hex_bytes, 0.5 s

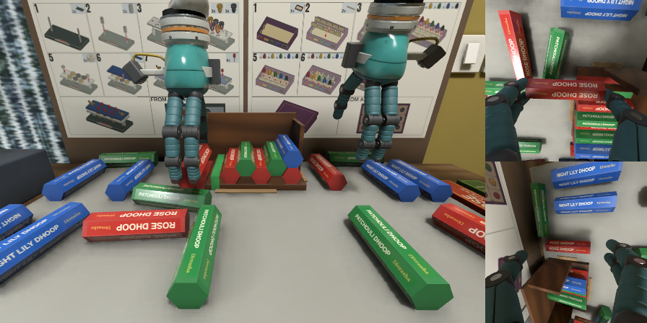R 189 79 367, 0 96 29, 0 29 -96, 120, tips 0 -69 145, 12 68 147, -12 68 147. L -72 106 312, 0 100 -1, 1 1 100, 110, tips 0 63 146, 12 -64 147, -12 -63 147. Base. Head 0 21. Camera 193, 0 35 94, 100 0 0

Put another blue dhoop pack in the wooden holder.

D1D8D18ED4E380C8060D58008008008008008008008008007D0A798568008008003F0800800800800800800800800800800800800800800
